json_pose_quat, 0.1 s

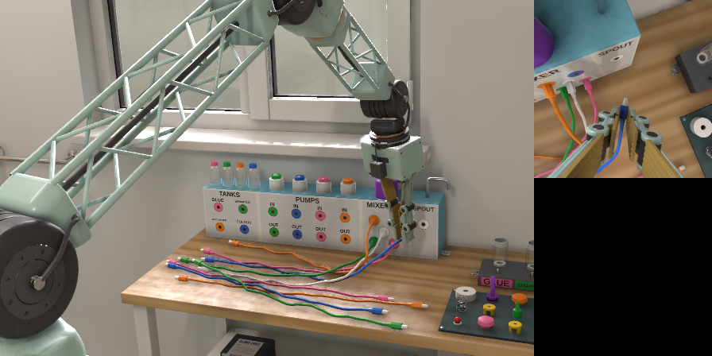R 1028 -273 112, 16 -9 -98, -49 -87 0, 13. Camera -576 -621 761, 88 38 -29, 38 -92 -6
{"arm": {"position": [1.028, -0.273, 0.112], "rotation": [0.022, 0.963, -0.254, 0.087], "gripper": 0.013}}

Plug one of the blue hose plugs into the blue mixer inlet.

{"arm": {"position": [1.029, -0.258, 0.119], "rotation": [0.016, 0.980, -0.178, 0.084], "gripper": 0.000}}
